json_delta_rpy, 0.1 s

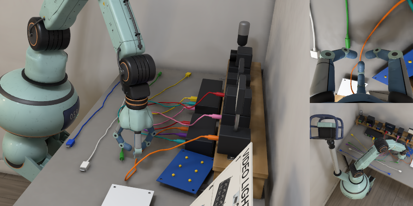R 371 -335 35, -1 0 -100, 99 -15 -1, 22, tips 0 -19 132, 16 9 132, -17 9 132. Base. Camera 602 -1222 652, -18 88 -45, 98 22 3

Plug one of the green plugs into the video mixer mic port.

{"arm": {"position": {"x": -8.9, "y": 7.3, "z": 10.5}, "rotation": {"roll": -0.1, "pitch": -0.1, "yaw": 4.4}}}
